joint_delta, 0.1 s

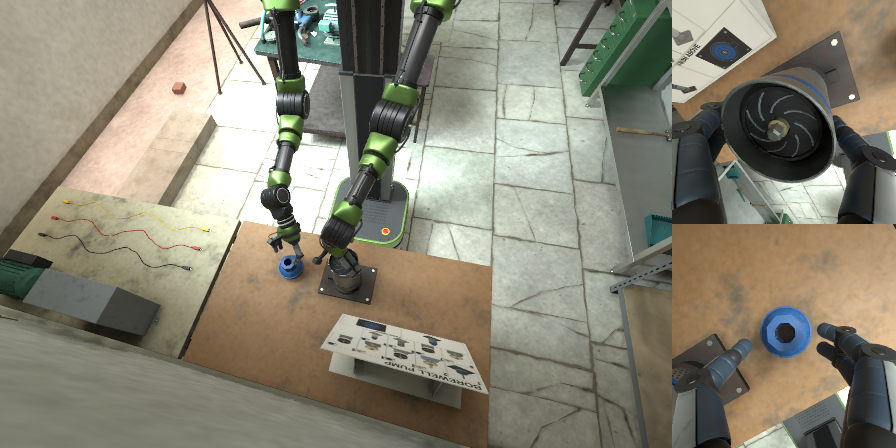R joints -4 15 68 33 -47 97, 659 -161 936, 36 -17 -92, -44 -90 0, 71, tips 0 -44 145, 12 44 146, -12 44 147. L joints -15 42 38 22 -88 69, 673 60 995, 16 24 -96, -52 -80 -29, 95, tips 0 57 146, 12 -55 146, -12 -56 147. Torso joints 836. Base. Camera 1019 225 1961, -44 -21 -87, -24 96 -10

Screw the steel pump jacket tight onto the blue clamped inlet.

R500500499500500500500t500499500i500500500 L498510481406391149485t500464497i500528500m500525501 B500500500
